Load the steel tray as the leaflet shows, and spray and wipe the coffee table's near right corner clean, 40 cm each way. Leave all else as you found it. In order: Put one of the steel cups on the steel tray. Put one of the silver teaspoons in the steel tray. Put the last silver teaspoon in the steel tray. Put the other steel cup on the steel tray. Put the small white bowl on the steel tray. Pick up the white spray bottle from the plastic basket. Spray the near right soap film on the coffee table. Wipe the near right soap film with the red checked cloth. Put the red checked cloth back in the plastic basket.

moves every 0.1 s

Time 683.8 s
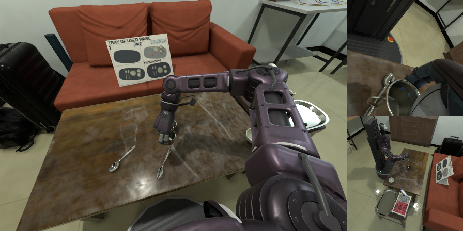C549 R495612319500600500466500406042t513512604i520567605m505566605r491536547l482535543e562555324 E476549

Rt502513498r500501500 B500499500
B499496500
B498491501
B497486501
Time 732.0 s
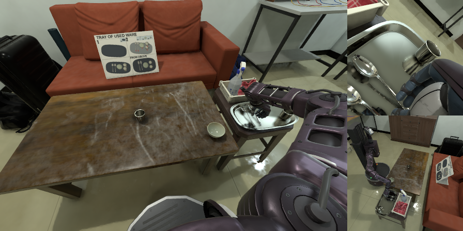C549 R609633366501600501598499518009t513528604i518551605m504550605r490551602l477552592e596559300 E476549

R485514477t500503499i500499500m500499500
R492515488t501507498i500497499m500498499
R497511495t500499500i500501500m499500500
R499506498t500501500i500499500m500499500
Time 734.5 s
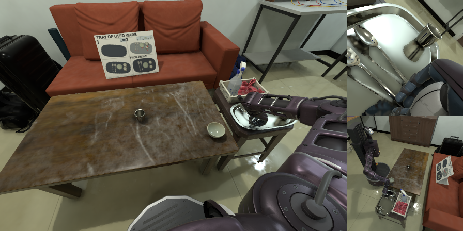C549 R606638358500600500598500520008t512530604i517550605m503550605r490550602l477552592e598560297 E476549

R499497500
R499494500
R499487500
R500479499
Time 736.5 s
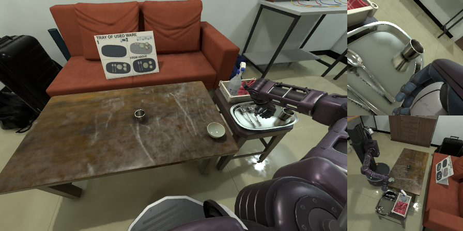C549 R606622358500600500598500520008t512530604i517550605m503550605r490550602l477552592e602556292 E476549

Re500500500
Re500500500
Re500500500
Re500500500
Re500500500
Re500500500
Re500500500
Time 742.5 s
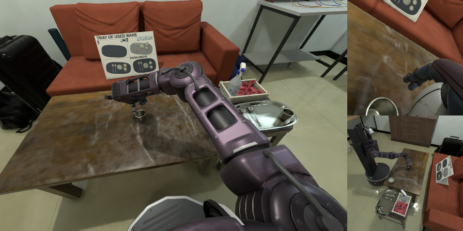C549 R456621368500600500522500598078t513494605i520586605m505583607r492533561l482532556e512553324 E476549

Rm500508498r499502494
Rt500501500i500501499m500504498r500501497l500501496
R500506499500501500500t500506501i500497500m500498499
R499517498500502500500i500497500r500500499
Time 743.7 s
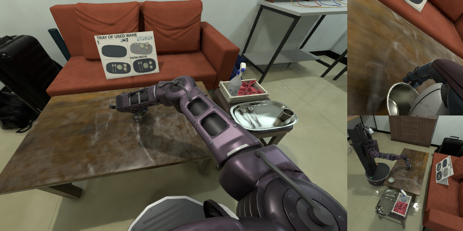C549 R456635367500600499525500597069t513501605i520585606m505581605r492534554l482533549e509563323 E476549

Rt499497499i500499500m500499500
Rt500508499i500490499m500488500
Ri500489500m500488500
Rt500511500i500489500m500488500
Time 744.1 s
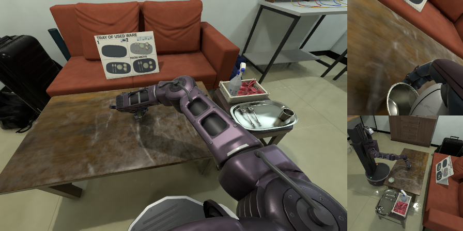C549 R456635367500600499525500597053t513507604i519574605m505571605r492534555l482533550e509563323 E476549

Rt500510500i500489500m500493500
Rt500505500i500490500m500495500
Rt500499500i500496500m501500500
Rt500503500i500500499m500498500
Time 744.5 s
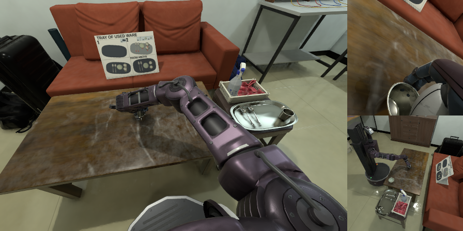C549 R456634367500600500525500597046t513509605i520567606m505568606r492534555l482533550e509563323 E476549

Rt500509499i500499499m500497499r500500499l501500499
Rt501514498i500497499m500494498r500500497l501500498
Ri500495500
Rt501512499i499493500m500492499l501500498
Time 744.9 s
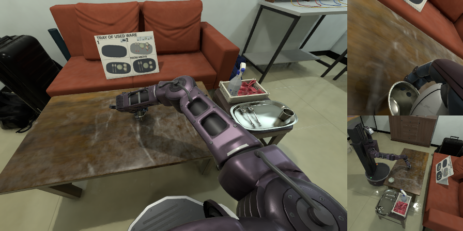C549 R456635367500600499525500597043t513512604i520568605m505568605r492534553l482533548e509563323 E476549

Rt500512499m500492499r500500498l501500498
Rr500500498
Rr500500498l500500498
hold
R499488499i500495499r500500498l500500498
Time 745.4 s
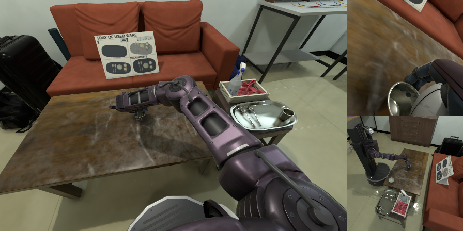C549 R456635367500600499525500597043t513511605i520567605m505567605r492534550l483533546e509563323 E476549

R499472500
R507459500501496500500e518469508
R519453499500489500500r499501499l500501499e532456510
R533461499500482500500e549459510
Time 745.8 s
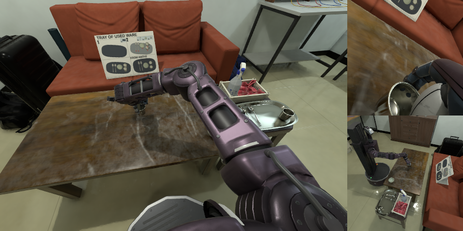C549 R459620367500600500518500598043t513511605i520567605m505567605r492534549l482533544e516551326 E476549

R543475499499477500500e563475508
R548489499499474500500
R548495499499473500500i499495500r500501499l500501499
R548499498500473499500
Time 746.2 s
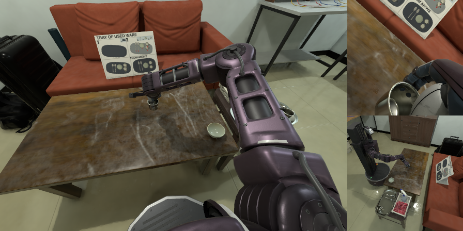C549 R478613367500600500482500598043t513511605i520567605m505567605r491535548l482534543e543543327 E476549

R547499498500473500500
R548500498500473500500
R547500499499473500500e554507480
R547500499499473499500e548508478
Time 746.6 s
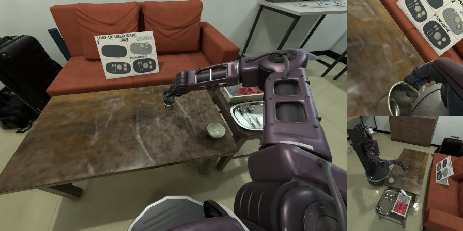C549 R498613367500600500445500583043t513511605i520567605m505567605r491535547l482535543e568545321 E476549

R548500499500474500500
R548499499500474500500
R548499500500473499500
R546499500500473499500
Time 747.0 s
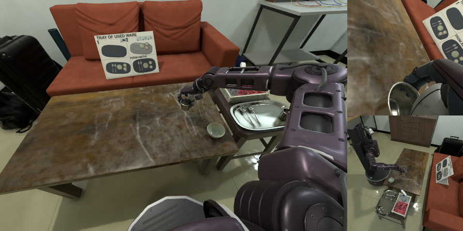C549 R518613367500600500418500557043t513511605i520567605m505567605r491535547l482535543e584548312 E476549

R546500499500473500500t502513498r500501499
R542499499500474500500
R537499499500477500500
R531499499500481500500
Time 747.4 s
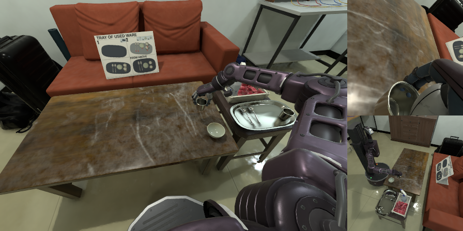C549 R537613367500600500403500523043t514511604i520567605m505567605r492536547l482535543e589553307 E476549

R525500499500485500500
R515500499500490499500
R506499499t499513498i499494499
hold
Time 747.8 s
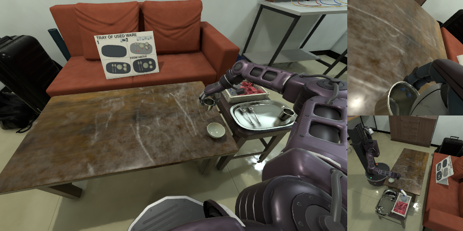C549 R544613367500600500400500508043t514511604i520567605m505567605r492536547l482535543e589554307 E476549

hold
R499500500
hold
B500499500
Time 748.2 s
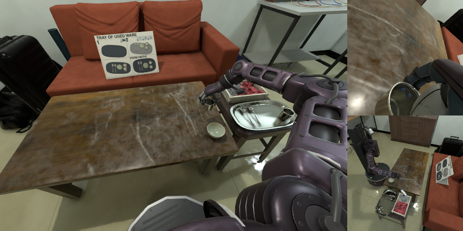C549 R544613367500600500400500509043t513511604i520567605m505567605r492536547l482535543e589554307 E476549

B501494497
B502485492
B504474487
B505464483
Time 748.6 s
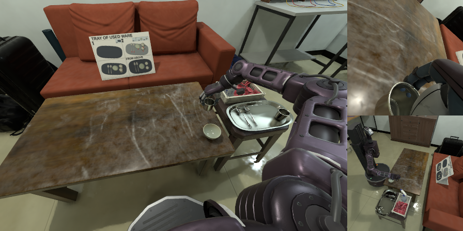C549 R544612367500600500400500509043t513511604i520567605m505567605r492536547l482535543e590554308 E476549

B507456479
B507448475
B508443472
B508440470
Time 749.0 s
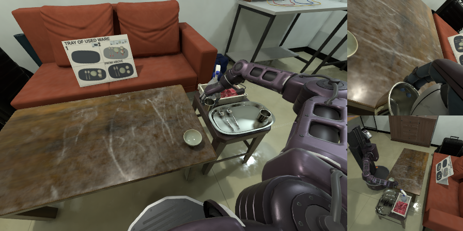C549 R544613367500600500400500509043t513511604i520567605m505567605r492536547l482535543e589554307 E476549

B509437469
B508438469
B508440470
B508443472
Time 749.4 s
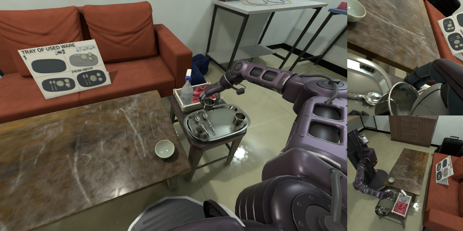C549 R544613367500600500400500509043t513511604i520567605m505567605r492536547l482535543e589554307 E476549

B507449475
B506456479
B505464483
B504474487
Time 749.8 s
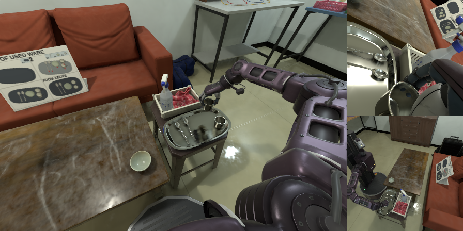C549 R543613367500600500400500509043t513511604i520567605m505567605r492536547l482535543e589554307 E476549

B502485492
hold
hold
Rt502513499
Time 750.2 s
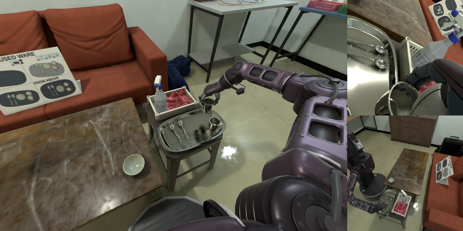C549 R544613367500600500400500509043t513511604i520567605m505567605r492536547l482535543e589554308 E476549

hold
hold
hold
R500509502
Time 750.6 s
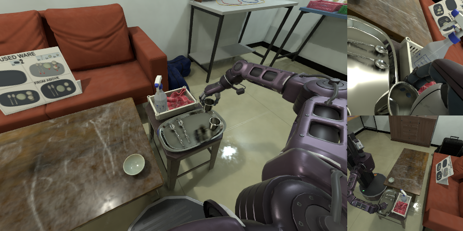C549 R544613367500600500400500509043t514511605i520567605m505567605r492536547l482535543e589554307 E476549

R501519504500499500500
R500528503
R500531501t499513498
R500529500
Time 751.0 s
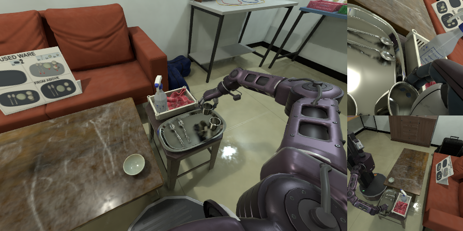C549 R544624368500600499400500508043t514511605i520567605m505567605r492536547l482535543e586558310 E476549

R500525500
R500519500
R499513499
R500507499
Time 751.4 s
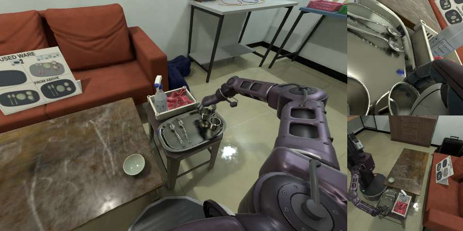C549 R544633369500600500400500508043t513511604i520567605m505567605r492536547l482535543e584562311 E476549

hold
hold
hold
Rt500507499i500497500m500496499
Rt499500500i500499500m500499500
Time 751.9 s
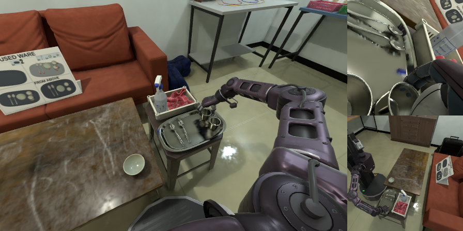C549 R544633369500600500400500508043t513511604i520567605m505567605r492536547l482535543e584563311 E476549

Rt500498500i500502500m500502500
Rt500496500i500504500m500504500
Rt500491500i500511500m500511500r500500501l500500501
Rt500489500i500512500m500512500r500497503l500499504
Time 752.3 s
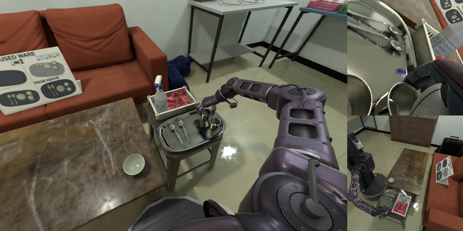C549 R544633369500600500400500508053t512506604i520572605m505571606r492536547l482535543e584563311 E476549

Rt500492500r500498505
Rr500499503
Rr500500502l501498503
Rr500501503l501499503
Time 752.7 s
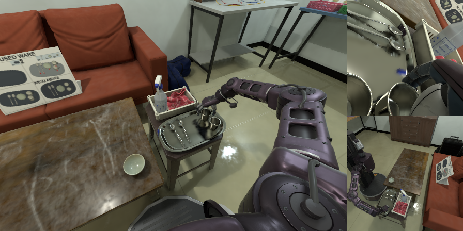C549 R544633369500600500400500508070t512498604i520580605m505580606r492534551l482533548e584563311 E476549

hold
Rr500501503
Rr500500502l500500501
hold
Rr500499501
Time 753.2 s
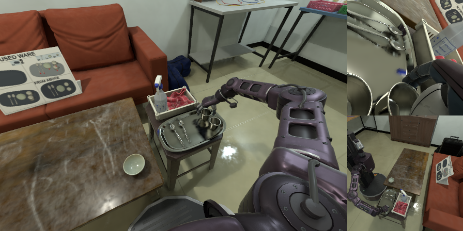C549 R544633369500600500400500508070t512498604i520580605m505580606r492534555l482533550e584563311 E476549

R499490499
R498474498
R493465488501496500500e513482491
R484467470500491500500
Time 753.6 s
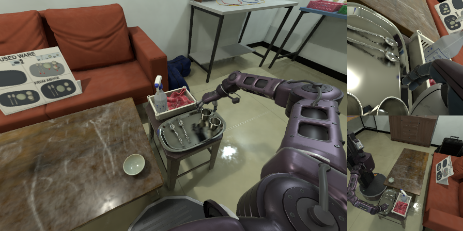C549 R542623365500600501400500504070t512498604i520580605m505580605r492534556l482533550e587558309 E476549

R477475454500488500500
R473485447500486500500
R471493445499484500500
R470497444499484500500
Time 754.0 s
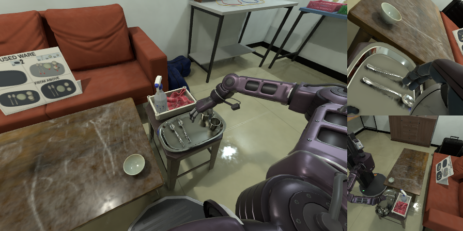C549 R531617343501600501401501483070t512498604i520580605m505581605r492534556l482533550e594555302 E476549

R471499443499484500500
R471500444499484500500
R473500448499485501500
R475500453499487501500e497499505
